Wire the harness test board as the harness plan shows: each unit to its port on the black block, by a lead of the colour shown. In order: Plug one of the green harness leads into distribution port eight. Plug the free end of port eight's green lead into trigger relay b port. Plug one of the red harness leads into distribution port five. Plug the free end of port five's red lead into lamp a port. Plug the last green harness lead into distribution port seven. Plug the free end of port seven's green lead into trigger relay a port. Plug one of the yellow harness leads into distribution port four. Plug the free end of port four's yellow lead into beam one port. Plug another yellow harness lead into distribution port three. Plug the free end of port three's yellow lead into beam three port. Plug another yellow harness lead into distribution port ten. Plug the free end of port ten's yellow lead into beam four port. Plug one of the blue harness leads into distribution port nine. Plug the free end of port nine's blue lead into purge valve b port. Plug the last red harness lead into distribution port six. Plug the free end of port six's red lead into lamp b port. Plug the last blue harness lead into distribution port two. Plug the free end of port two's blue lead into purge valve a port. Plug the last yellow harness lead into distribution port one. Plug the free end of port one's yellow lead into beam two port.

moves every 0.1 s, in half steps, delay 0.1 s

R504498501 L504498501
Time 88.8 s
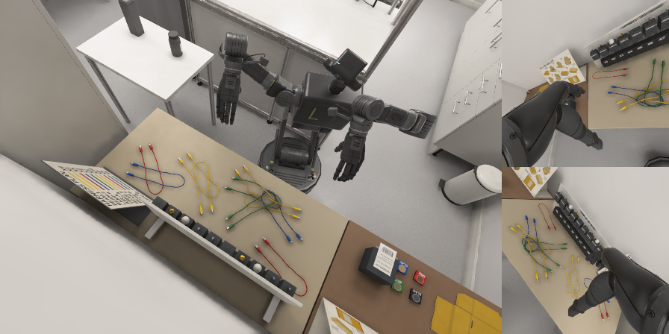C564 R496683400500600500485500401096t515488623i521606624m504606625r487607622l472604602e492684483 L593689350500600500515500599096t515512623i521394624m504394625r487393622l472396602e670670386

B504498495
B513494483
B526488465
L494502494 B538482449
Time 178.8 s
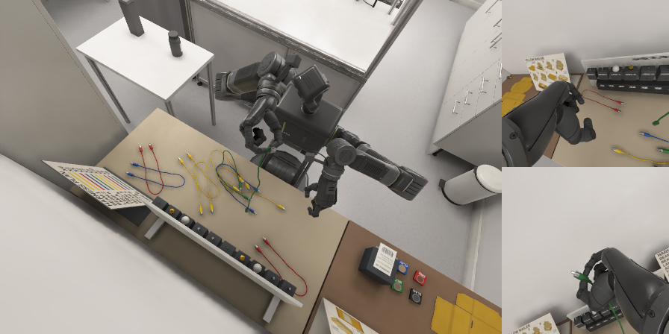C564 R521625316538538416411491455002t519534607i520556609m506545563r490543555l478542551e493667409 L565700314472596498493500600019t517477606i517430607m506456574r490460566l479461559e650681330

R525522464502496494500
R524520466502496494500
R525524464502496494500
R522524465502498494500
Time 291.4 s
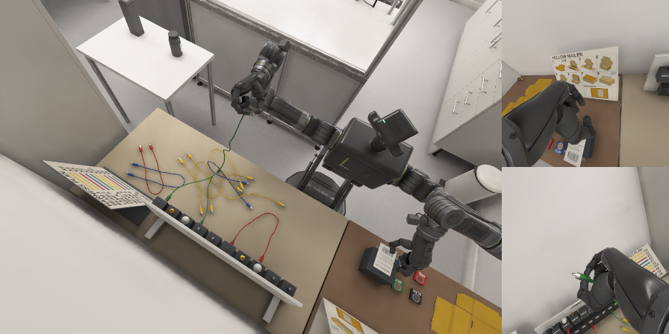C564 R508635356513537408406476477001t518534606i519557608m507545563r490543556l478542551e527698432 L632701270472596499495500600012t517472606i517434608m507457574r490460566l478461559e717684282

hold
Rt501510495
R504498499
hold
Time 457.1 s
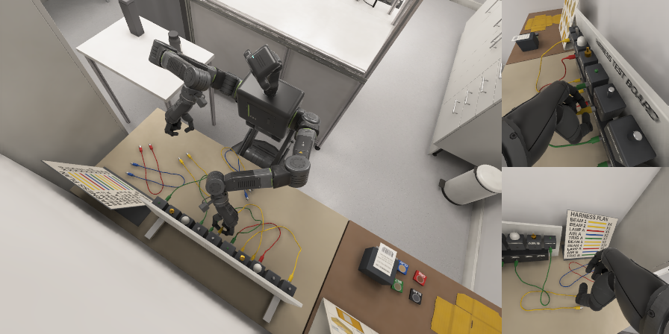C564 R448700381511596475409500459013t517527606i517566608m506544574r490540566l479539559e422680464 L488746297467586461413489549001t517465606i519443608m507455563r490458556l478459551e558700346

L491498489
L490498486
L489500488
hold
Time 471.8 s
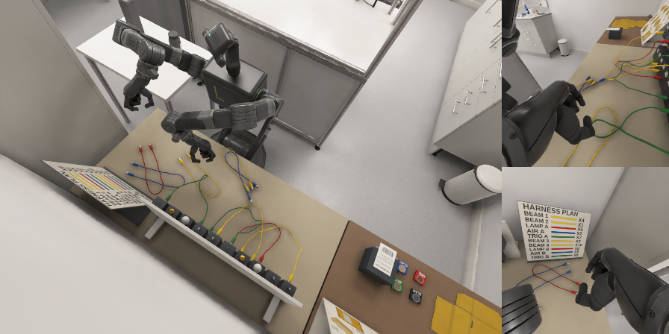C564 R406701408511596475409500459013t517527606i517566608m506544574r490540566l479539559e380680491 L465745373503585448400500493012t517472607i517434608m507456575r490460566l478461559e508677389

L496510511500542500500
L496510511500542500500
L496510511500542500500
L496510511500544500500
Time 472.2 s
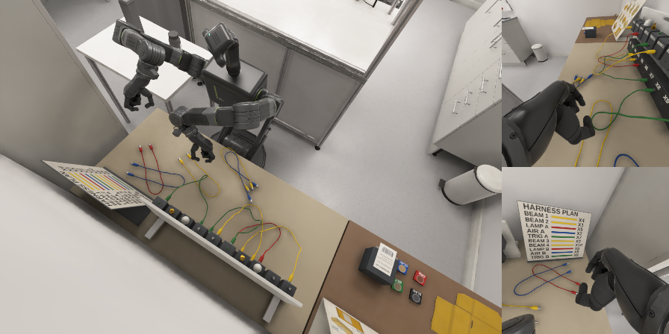C564 R406701408511596475409500459013t517527606i517566608m506544574r490540566l479539559e380680491 L463747375489585449402500521012t517472607i517434608m507456575r490460566l478461559e510676389

L496510511500542500500
L496510511500542500500e520490498
L496510511500542500500e522490497
L496508511500544500500e525490496
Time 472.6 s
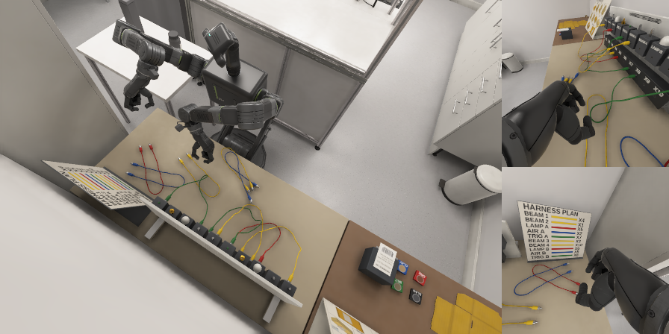C564 R406701408511596475409500459013t517527606i517566608m506544574r490540566l479539559e380680491 L462750377475585454412500547012t517472607i517434608m507456575r490460566l478461559e514674389

L496508511499544502500
L497508509499544502500
L497510509500542500500
L495510509500542500500
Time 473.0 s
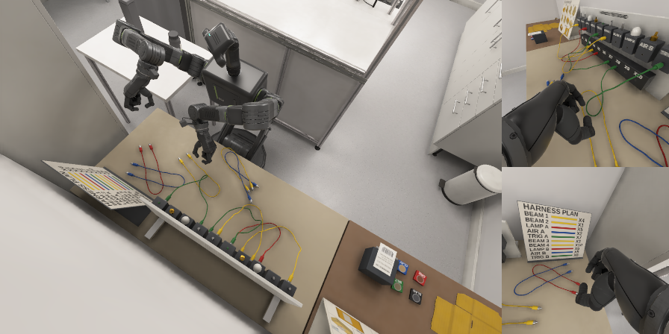C564 R406701408511596475409500459013t517527606i517566608m506544574r490540566l479539559e380680491 L460752380463585462429500570012t517472607i517434608m507456575r490460566l478461559e519674387

L495510509500542500500
L495510509502542501500
L495510509502542501500
L495512509500544500500
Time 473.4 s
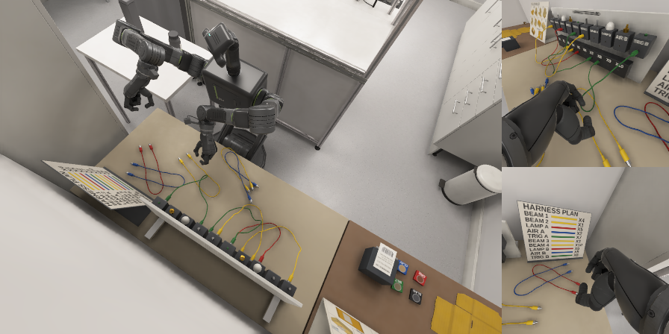C564 R406701408511596475409500459013t517527606i517566608m506544574r490540566l479539559e380680491 L458754382454585475451500587012t517472607i517434608m507456575r490460566l478461559e525675383

L495512509499544502500e536506487
L493510508499544502500e539508486
L492508510499542502500
L492512510500542500500
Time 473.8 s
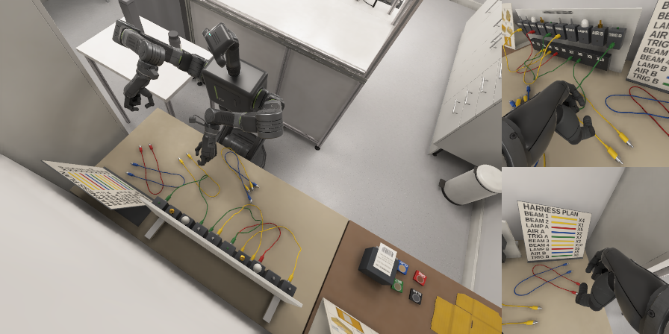C564 R406701408511596475409500459013t517527606i517566608m506544574r490540566l479539559e380680491 L456756384448585488478500597012t517472607i517434608m507456575r490460566l478461559e532676381

L492512510500542500500
L493512508500544500500
L493512508500544500500
L492512510500544500500
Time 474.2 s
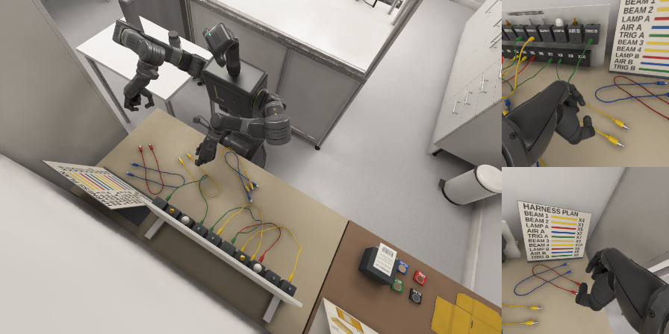C564 R406701408511596475409500459013t517527606i517566608m506544574r490540566l479539559e380680491 L454759386448585503506500600012t517472607i517434608m507456575r490460566l478461559e541681377

L490512509499542502500e538520488
L490512509499542502500
L488514511500542500500
L488514511500542500500e538542477
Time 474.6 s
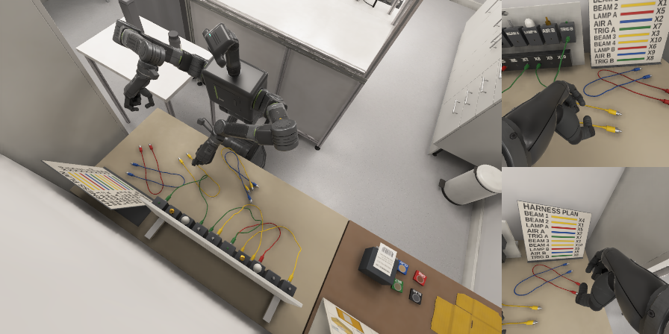C564 R406701408511596475409500459013t517527606i517566608m506544574r490540566l479539559e380680491 L452762388450585517534500594012t517472607i517434608m507456575r490460566l478461559e547685375

L488518511502542501500e532554475
L488518511501542503500e532558475
L487520513499542502500e516540484
L487522513499540502500
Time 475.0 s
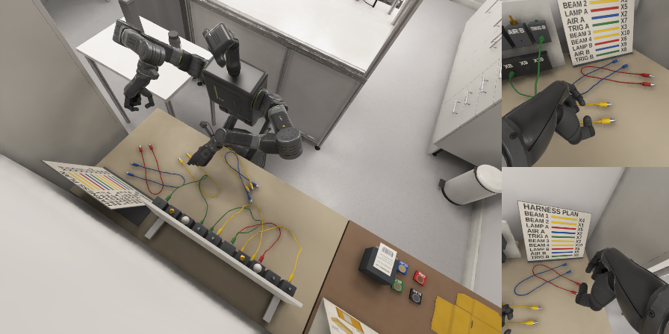C564 R406701408511596475409500459013t517527606i517566608m506544574r490540566l479539559e380680491 L449766391457585531558500581012t517472607i517434608m507456575r490460566l478461559e552694370

L487522513500532500500
L490522511500524500500e492520491
L493514508e495526490
L496508505500506500500e499524491
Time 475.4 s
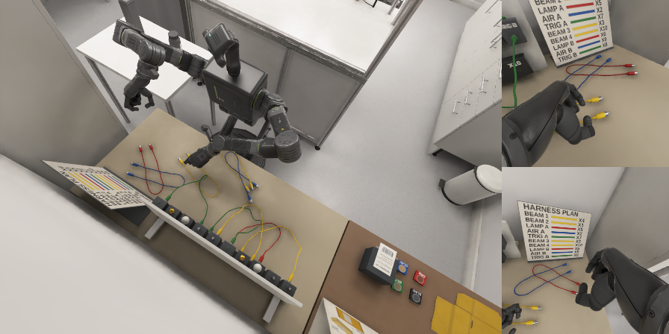C564 R406701408511596475409500459013t517527606i517566608m506544574r490540566l479539559e380680491 L447770393463585538571500570012t517472607i517434608m507456575r490460566l478461559e551697369

Le501508496
hold
hold
hold
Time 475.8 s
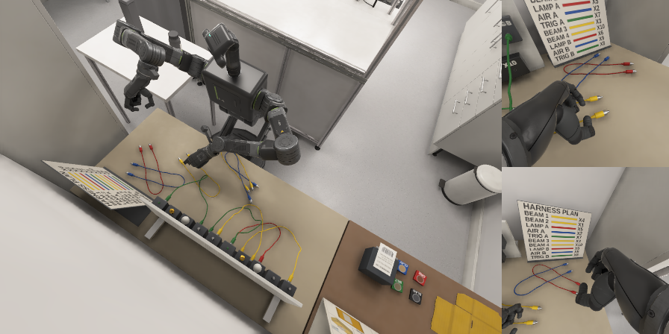C564 R406701408511596475409500459013t517527606i517566608m506544574r490540566l479539559e380680491 L447771393463585538572500570012t517472607i517434608m507456575r490460566l478461559e551699368

hold
hold
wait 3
L492512512
L482528521
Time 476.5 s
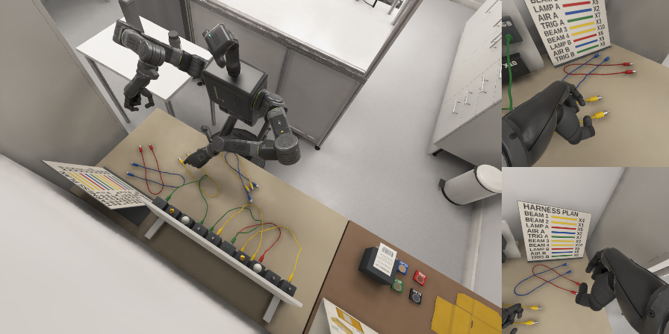C564 R406701408511596475409500459013t517527606i517566608m506544574r490540566l479539559e380680491 L447771393463585538572500570012t517472607i517434608m507456575r490460566l478461559e550699368

L476540528
L476542526
L483538519
L491534514
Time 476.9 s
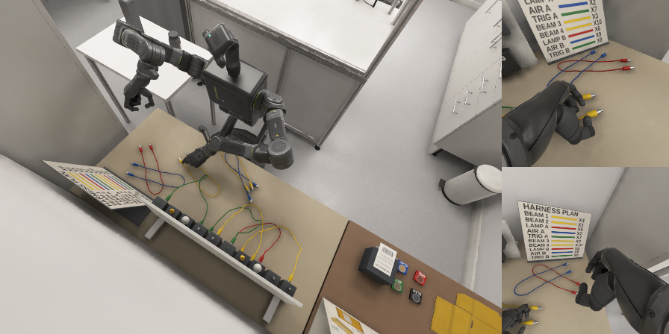C564 R406701408511596475409500459013t517527606i517566608m506544574r490540566l479539559e380680491 L443778398464585538572500569012t517472607i517434608m507456575r490460566l478461559e543708365

L497520508
hold
hold
hold
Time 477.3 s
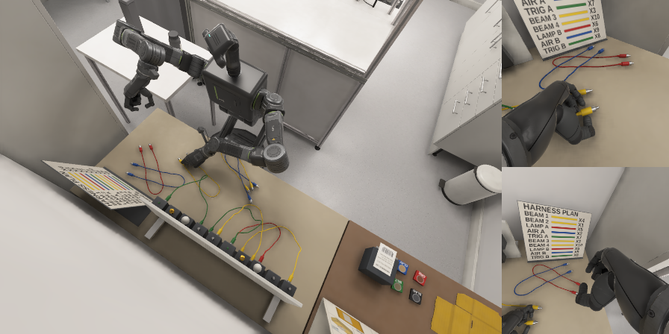C564 R406701408511596475409500459013t517527606i517566608m506544574r490540566l479539559e380680491 L442782399463585538572500570012t517472606i517434608m507456575r490460566l478461559e542711365

hold
L499498502i500499500
L499496502
hold
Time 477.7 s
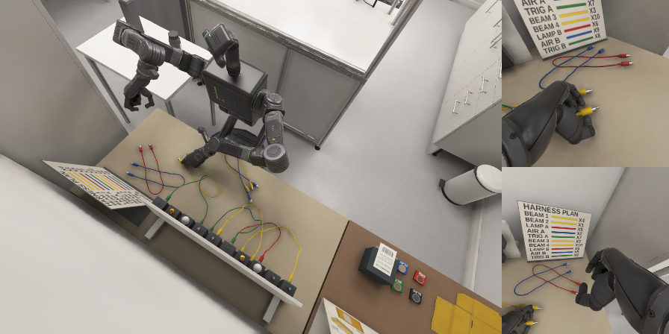C564 R406701408511596475409500459013t517527606i517566608m506544574r490540566l479539559e380680491 L442782399463585538572500570012t517472606i517434608m507456575r490460566l478461559e542711365

hold
hold
hold
Lt500495500i500505500
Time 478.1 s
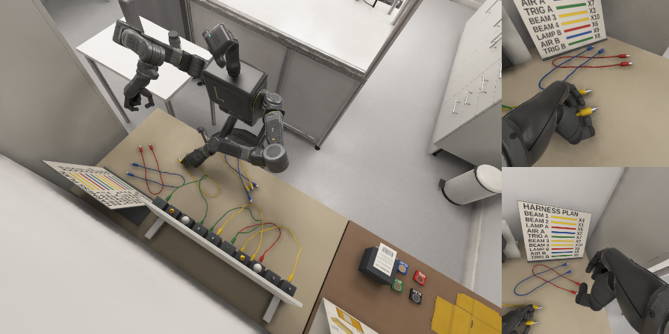C564 R406701408511596475409500459013t517527606i517566608m506544574r490540566l479539559e380680491 L441782399463585538572500570013t517472607i517433608m507456575r490460566l478461559e542710365

hold
Li500505500
Li501505500
Lt500499500i501505500
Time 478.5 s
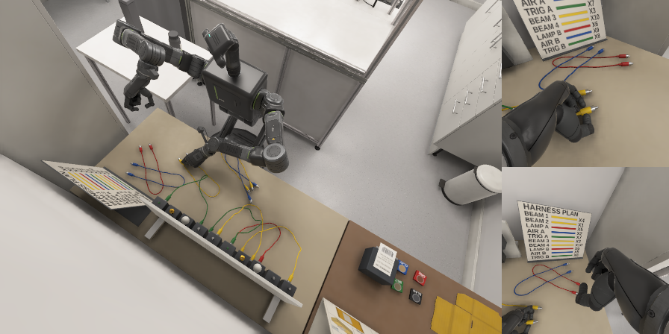C564 R406701408511596475409500459013t517527606i517566608m506544574r490540566l479539559e380680491 L441782399463585538572500570006t517468607i518438608m507456575r490460566l478461559e542710365

Lt500498500i501505500
Lt500499498i500503498m500500499
Lt501491494i501509494m500500497r500500498l501500498
Lt502484490i503515489r500500497
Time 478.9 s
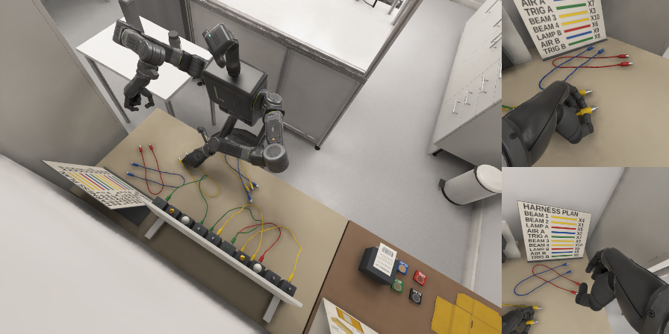C564 R406701408511596475409500459013t517527606i517566608m506544574r490540566l479539559e380680491 L441781399463585538572500570003t517467606i518442608m507456574r490460566l478461559e542710365

Lt503481490i504518489m500500497l501500497
L502492501m500500497r500500497
L504484501501500503500m500500497r500500497l500500498
L504474501t502481489i504518488m500500497l500500498
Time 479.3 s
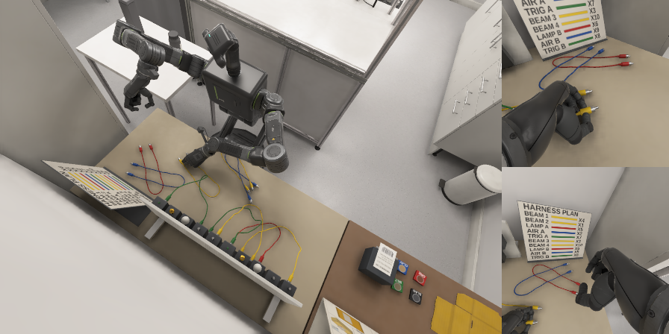C564 R406701408511596475409500459013t517527606i517566608m506544574r490540566l479539559e380680491 L441781399463585538572500570002t518466606i518443608m507456570r491460562l479460556e542710365

L504468501m500500497r500500497l500499498e504470508
L502464501
L502466501i504518487m500500497r499500497l500499498
L501472503
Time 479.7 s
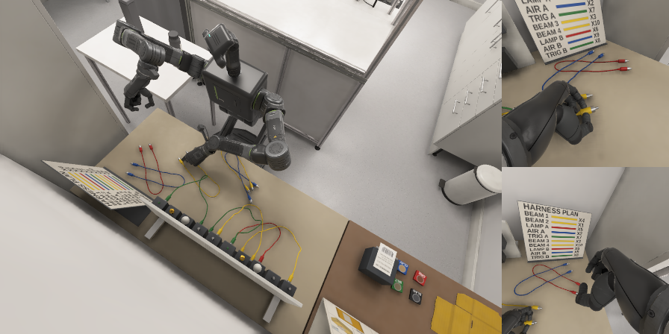C564 R406701408511596475409500459013t517527606i517566608m506544574r490540566l479539559e380680491 L442775399462584538572500570002t517466606i518443608m507456567r491460559l479460554e543704366

L501482503m500500497r500499498l500499498
L502490501
hold
Lm500499499r499499499
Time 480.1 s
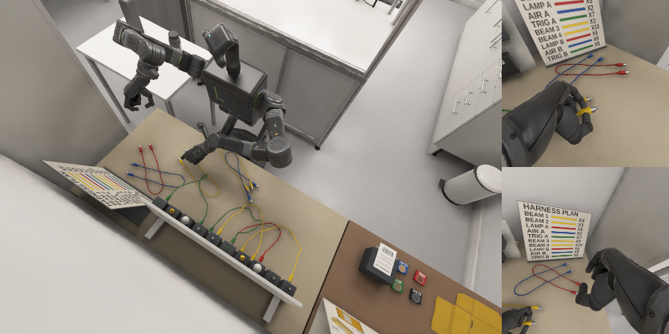C564 R406701408511596475409500459013t517527606i517566608m506544574r490540566l479539559e380680491 L442772399462584539572500570002t517466606i519443608m507456564r490459557l478459552e544702367

hold
hold
L504492493500490500500r500498499l500500499
L510486484501480498500
L513480475503468499500
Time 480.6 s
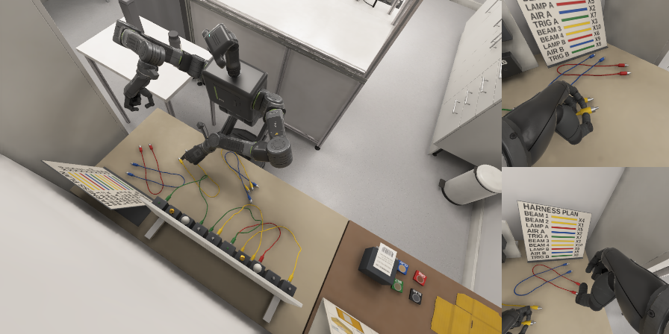C564 R406701408511596475409500459013t517527606i517566608m506544574r490540566l479539559e380680491 L442772397461584536568500574002t517466606i519443608m507455563r490457556l478458551e545702367

L515478469503462499500
L518476466503458499500
L518474466503458497500e500482506
L518474466503456497500e496478507
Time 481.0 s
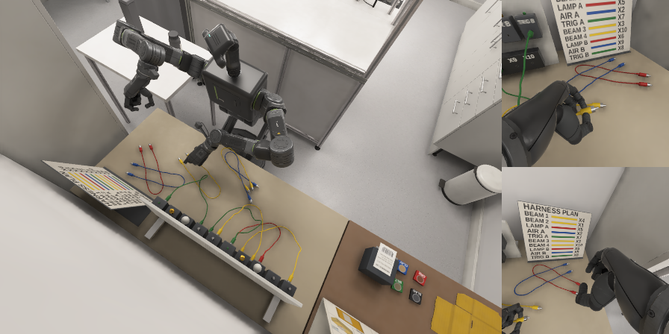C564 R406701408511596475409500459013t517527606i517566608m506544574r490540566l479539559e380680491 L445767390453584527546497589002t517466606i519443608m507455563r490457555l478458551e546701367

L515474467503456497500e491474508
L516478465503456499500e489478507
L514476465503456499500e487482506
L516474465503458499500e487482508
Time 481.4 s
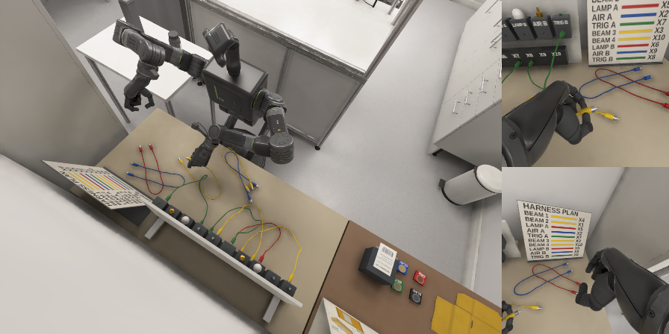C564 R406701408511596475409500459013t517527606i517566608m506544574r490540566l479539559e380680491 L448763383448584515519495598002t517466606i519443608m507455563r490457555l478458551e545696369

L518476466503456497500e485480507
L517476463503456499500
L514478465503456499500
L514480465503458499500
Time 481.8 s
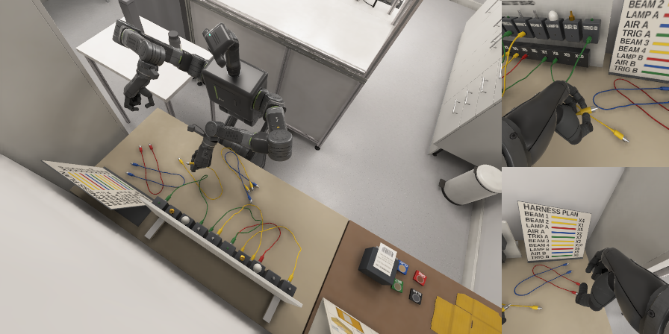C564 R406700408511596475409500459013t517527606i517566608m506544574r490540566l479539559e380680491 L451759376447585501490492599002t517466606i519443608m507455563r490457555l478458551e542693370

L514478465504458499500
L517480463504456501500
L517480463504456501500
L517482463502456501500
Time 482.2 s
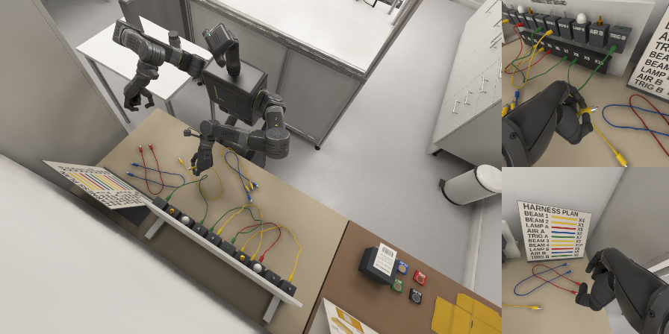C564 R406701408511596475409500459013t517527606i517566608m506544574r490540566l479539559e380680491 L453756368448585489463490592002t517466606i519443608m507455563r490457555l478458551e539691371

L515482463502456501500e480484508
L515484463502456501500e478488507
L514484460504458501500
L512490458504456501500
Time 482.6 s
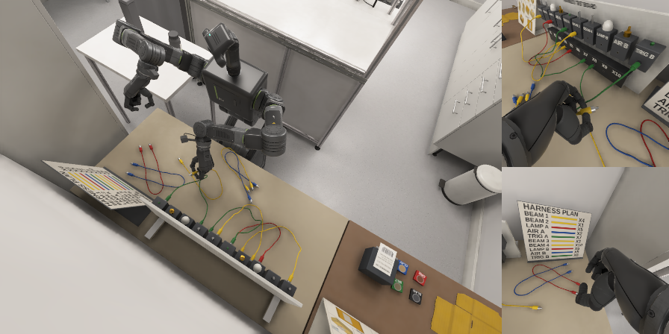C564 R406701408511596475409500459013t517527606i517566608m506544574r490540566l479539559e380680491 L456753360452585476439488578002t517466606i519443608m507455563r490457555l478458551e535690372

L509496455504456501500
L504512446504456501500
L496528439502460501500
L480556434502470501500
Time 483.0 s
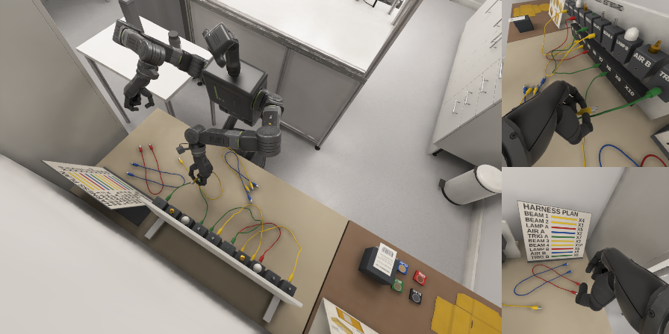C564 R406701408511596475409500459013t517527606i517566608m506544574r490540566l479539559e380680491 L457755350460585466419485557002t517466606i519443608m507455563r490457555l478458551e530692372

L469574430500482500500
L458576424500490500500t503480488i504519487
L455560423499494502500
L458536433
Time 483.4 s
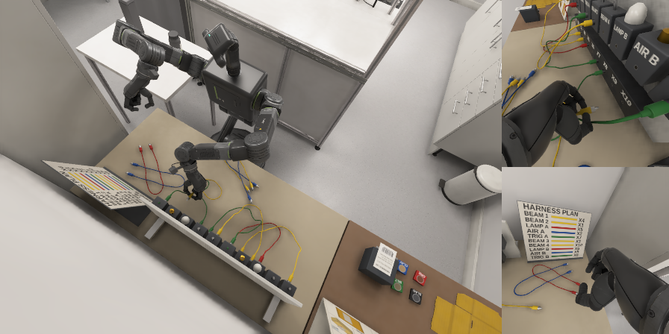C564 R406701408511596475409500459013t517527606i517566608m506544574r490540566l479539559e380680491 L450768336464585463414485549002t517466606i519443608m507455563r490457555l478458551e519703370

L469518449
L483504471
L494500487
hold
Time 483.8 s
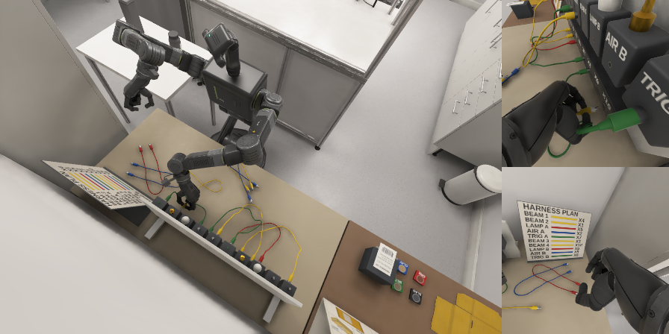C564 R406701408511596475409500459013t517527606i517566608m506544574r490540566l479539559e380680491 L445771328464585462414485549002t517466606i519443608m507455563r490457555l478458551e515706371

hold
L499498496500498500500
L497496490
L496496488
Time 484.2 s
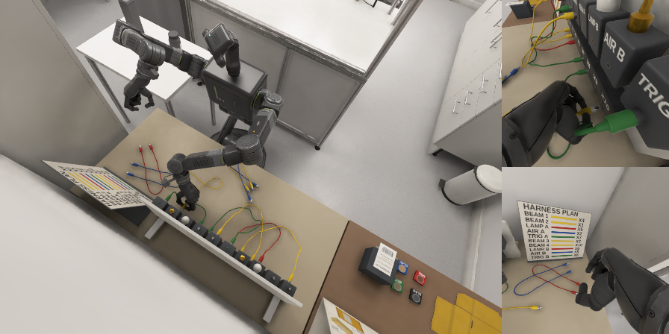C564 R406701408511596475409500459013t517527606i517566608m506544574r490540566l479539559e380680491 L445771327464585462414485548002t517466606i519443608m507455563r490457555l478458551e514707371

L496496488
L496498488
L496498488
L494498487
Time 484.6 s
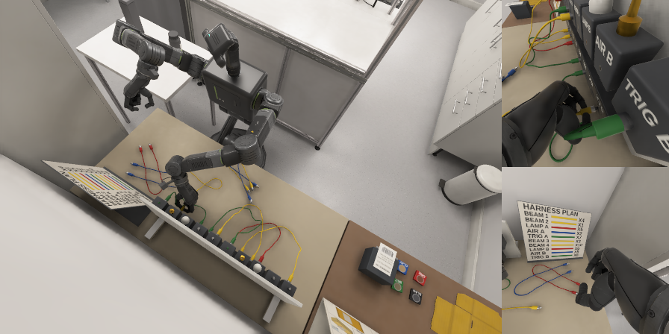C564 R406701408511596475409500459013t517527606i517566608m506544574r490540566l479539559e380680491 L444771325464585462414485548002t517466606i519443608m507455563r490457555l478458551e513708371

L492496487
hold
hold
hold
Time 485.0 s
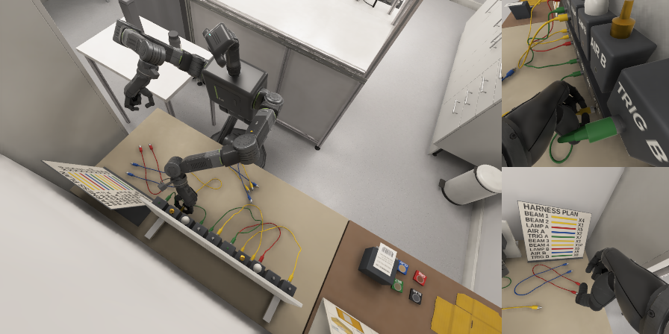C564 R406700408511596475409500459013t517527606i517566608m506544574r490540566l479539559e380680491 L443771324464585462413485548002t516465606i518443608m507455563r490457555l478458551e512708372

hold
hold
L492498491
L490498486
L489498483
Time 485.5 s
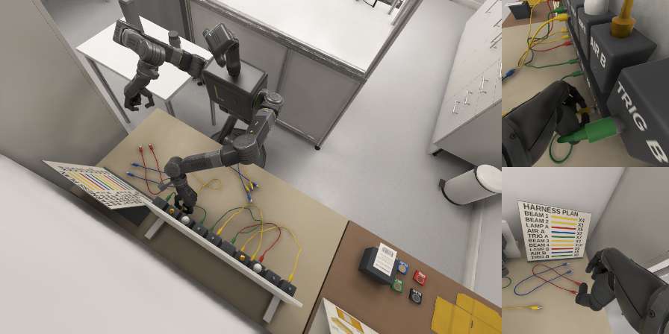C564 R406700408511596475409500459013t517527606i517566608m506544574r490540566l479539559e380680491 L443771324464585462413485548002t516465606i518443608m507455563r490457555l478458551e511709372

L489498483
L488498485
L487498483499500502500
hold
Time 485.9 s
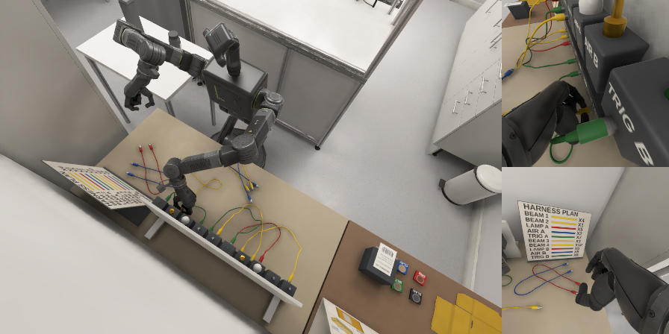C564 R407700408511596475409500459013t517527606i517566608m506544574r490540566l479539559e380680491 L442771323464585462413485547001t514465605i518442608m507455563r490457555l478458551e510710372

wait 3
L490498486
hold
L491498484
hold
L489498483
hold
